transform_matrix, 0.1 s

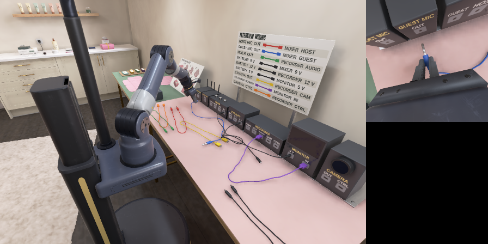R 590 406 878, 43 1 -90, 1 -100 -1, 13. Base. Camera -42 -670 1429, 38 77 -51, 89 -45 -1
matrix: 0.904 0.007 0.427 0.590 0.002 -1.000 0.012 0.406 0.427 -0.010 -0.904 0.878; gripper: 0.013
base: 0.000 0.000 0.000

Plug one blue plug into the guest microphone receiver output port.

matrix: 0.903 0.009 0.429 0.596 0.004 -1.000 0.012 0.403 0.429 -0.009 -0.903 0.875; gripper: 0.000
